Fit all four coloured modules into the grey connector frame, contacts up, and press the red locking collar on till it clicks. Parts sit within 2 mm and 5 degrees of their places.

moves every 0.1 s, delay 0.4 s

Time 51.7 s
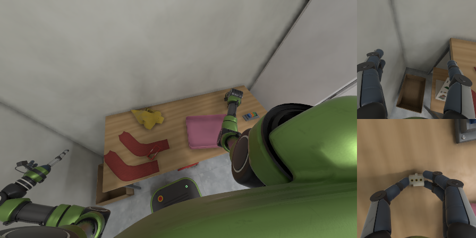C557 R610696411534594504518497402025t500479645i512521646m488520646e563641310 L326661295461551577590502544126t500575645i512426647m488426647e414652228

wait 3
R501493498501500500500
R504486496503500498500
R515474491510498494500
R529465484516495490500
R548461476521493486500
R564463469520491484500
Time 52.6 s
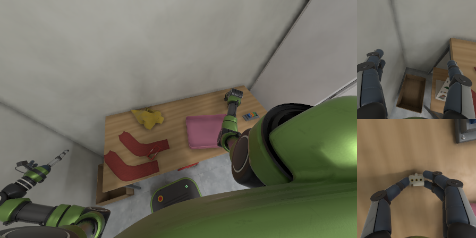C557 R610695410534594504518498402025t500479645i512521646m488520647e563641310 L326661295461551577590502544126t500575645i512426647m488426647e414652228

R576472465511492488500
R582483464499494495500
R580496468487496505500
R573506472479498512500
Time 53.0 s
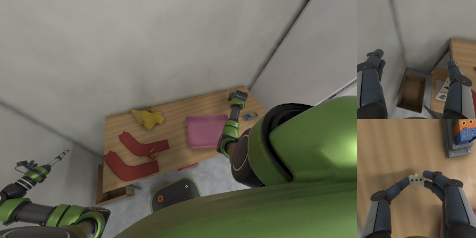C557 R620685406543588521524512404025t500479645i512521646m488520647e563647298 L326661295462551577590502544126t500575645i512426647m488426647e414652228

R556509478479499514500
R538508484484499512500
R519505490490500508500
hold
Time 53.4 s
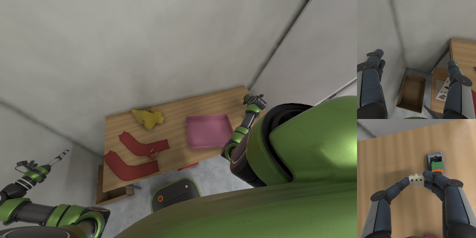C557 R645680396545586524531510405025t500479645i512521646m488520647e575643300 L326661296462551577590502544126t500575645i512426647m488426647e414652229

hold
R500499498500500500500
hold
hold
